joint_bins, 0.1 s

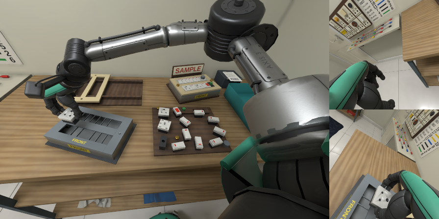R joints 119 30 -113 100 87 -43 33, 535 14 115, -1 0 -100, 74 67 -1, 42, tips 15 18 124, 24 75 125, 6 75 125, -10 43 56, -22 42 51. L joints 81 107 -62 106 98 -63 0, 423 521 194, 0 0 -100, -100 0 0, 33, tips 15 -13 124, 15 -80 126, 6 -43 74, -10 -40 66, -21 -39 60. Torso joints 230. Base. Head -35 37. Camera 133 -50 436, 56 -46 -68, -57 -82 8

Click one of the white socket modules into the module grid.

125 122 128 123 126 129 130 71 128 128 128 128 128 128 128 128 128 128 128 128 128 128 128 128 128 128 128 128 128 128 90 128 128 128 128 128 128 128 128 128 128 128 128 128 128 128 128 128 128 128 128 128
